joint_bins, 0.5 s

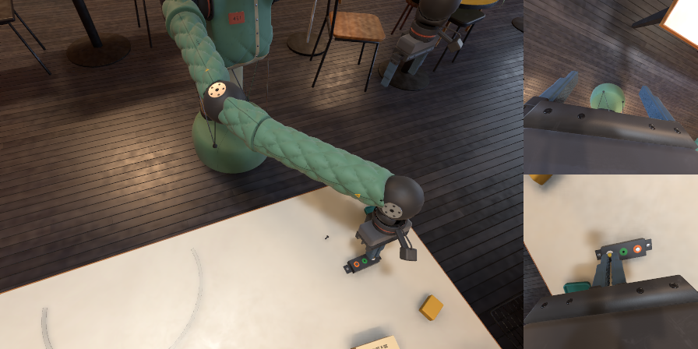R joints 86 14 -69 37 65 -88 30, 1134 -207 32, 21 -4 -98, -18 -98 0, 6. L joints 109 37 -92 94 106 -98 58, 803 140 223, 0 0 -100, 0 -100 0, 110. Torso joints 457. Camera 1168 -607 706, -46 35 -82, 54 84 6

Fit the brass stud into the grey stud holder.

134 111 130 89 133 119 108 0 128 128 128 128 128 128 128 255 128
